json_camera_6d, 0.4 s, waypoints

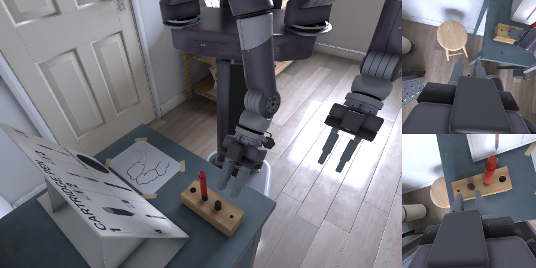R 68 133 592, -32 93 16, -72 -35 60, 30. L 288 63 535, -37 91 18, -76 -41 50, 26. Base. Camera 584, -5 -74 -67
{"right": {"position": [0.068, 0.133, 0.592], "rotation": [-0.619, -0.078, -0.782, -0.717, -0.352, 0.602], "gripper": 0.030}, "left": {"position": [0.288, 0.063, 0.535], "rotation": [-0.530, -0.043, -0.847, -0.764, -0.410, 0.498], "gripper": 0.026}, "base": [0.000, 0.000, 0.000]}

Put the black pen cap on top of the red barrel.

{"right": {"position": [0.067, 0.140, 0.600], "rotation": [-0.588, -0.053, -0.807, -0.710, -0.443, 0.547], "gripper": 0.030}, "left": {"position": [0.288, 0.063, 0.535], "rotation": [-0.530, -0.044, -0.847, -0.764, -0.410, 0.499], "gripper": 0.026}, "base": [0.000, 0.000, 0.000]}
